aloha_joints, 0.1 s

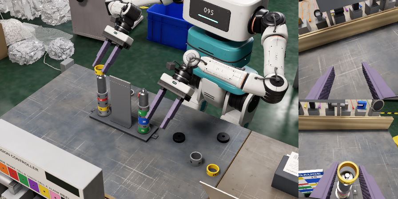R joints 61 52 -54 125 41 -89 -120, 549 -226 256, 71 -1 -71, -2 -100 0, 46. L joints 70 36 -74 112 34 -84 -109, 591 129 209, 71 -1 -70, 0 -100 0, 62. Torso joints 396. Base. Camera 1425 889 1187, -57 -54 -62, -69 72 1
[1.223, 0.625, -1.288, 1.947, 0.589, -1.469, -1.909, 0.49, 1.059, 0.902, -0.943, 2.183, 0.716, -1.552, -2.090, 0.36, 0.396, 0.000, 0.000, 0.000]

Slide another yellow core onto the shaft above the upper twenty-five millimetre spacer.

[1.223, 0.625, -1.288, 1.947, 0.589, -1.470, -1.909, 0.49, 1.050, 0.904, -0.946, 2.185, 0.708, -1.546, -2.086, 0.31, 0.396, 0.000, 0.000, 0.000]
